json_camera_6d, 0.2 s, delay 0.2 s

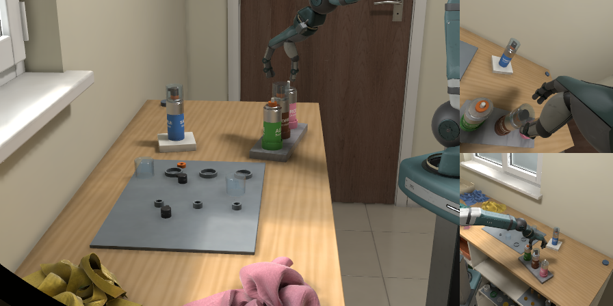R 138 -210 1713, 1 93 36, -76 -23 60, 56, tips 15 11 124, 24 82 126, 6 82 125. Base. Camera 1411, -1 -94 -35
{"arm": {"position": [0.138, -0.210, 1.713], "rotation": [-0.645, 0.275, -0.713, -0.764, -0.225, 0.604], "gripper": 0.056, "thumb": [0.015, 0.011, 0.124], "index": [0.024, 0.082, 0.126], "middle": [0.006, 0.082, 0.125]}, "base": [0.000, 0.000, 0.000]}

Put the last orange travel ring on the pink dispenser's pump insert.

{"arm": {"position": [0.138, -0.212, 1.712], "rotation": [-0.644, 0.274, -0.714, -0.765, -0.224, 0.604], "gripper": 0.056, "thumb": [0.015, 0.010, 0.124], "index": [0.024, 0.084, 0.126], "middle": [0.006, 0.081, 0.125]}, "base": [0.000, 0.000, 0.000]}
